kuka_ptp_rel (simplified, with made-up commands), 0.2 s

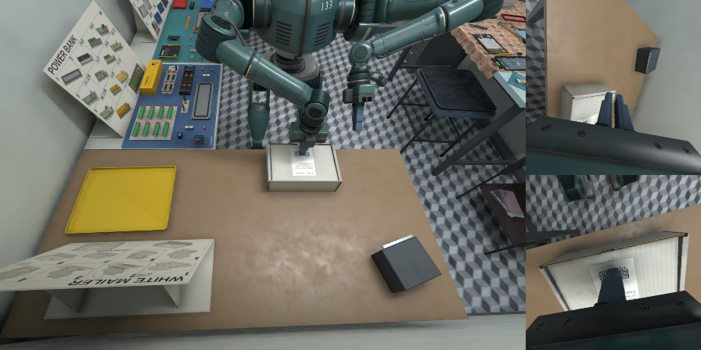R joints 104 9 -116 88 -74 68 74, 451 0 85, 0 0 -100, 2 100 0, 0. L joints 124 39 -127 139 -129 74 19, 431 159 184, 70 6 -71, 71 -1 70, 6. Torso joints 363. Base. Camera 928 -180 726, -51 5 -86, 4 100 4

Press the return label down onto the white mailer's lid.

L: GRIP(8.2)
